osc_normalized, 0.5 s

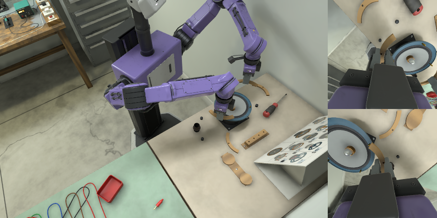R 486 -15 135, 0 0 -100, 31 -95 1, 15. L 469 237 138, 1 0 -100, 41 -91 0, 15. Base. Camera 743 -567 1000, -45 39 -80, 75 65 -10

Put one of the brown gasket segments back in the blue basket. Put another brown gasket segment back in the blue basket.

[0.166, 0.210, -0.082, 0.009, -0.001, 0.198, 0.75, -0.096, -0.340, -0.096, 0.004, -0.006, 0.064, 0.75, 0.000, 0.000, 0.000]
